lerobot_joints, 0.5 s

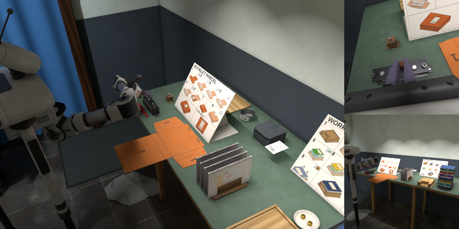R joints 40 105 -93 118 -130 82 96, 818 102 905, 76 -16 -63, -21 -98 0, 11. Torso joints 525. Base. Camera 67 -1218 1808, 46 68 -57, 80 -60 -6
{"j1.pos": 40.4, "j2.pos": 105.4, "j3.pos": -93.2, "j4.pos": 117.7, "j5.pos": -129.6, "j6.pos": 82.3, "j7.pos": 96.2, "grip.pos": 10, "t1.pos": 525.4, "forward.pos": 0.0, "left.pos": 0.0, "turn_left.pos": 0.0}

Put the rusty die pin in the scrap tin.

{"j1.pos": 55.0, "j2.pos": 107.9, "j3.pos": -87.2, "j4.pos": 124.9, "j5.pos": -127.7, "j6.pos": 81.6, "j7.pos": 93.0, "grip.pos": 0, "t1.pos": 525.4, "forward.pos": 0.0, "left.pos": 0.0, "turn_left.pos": 0.0}
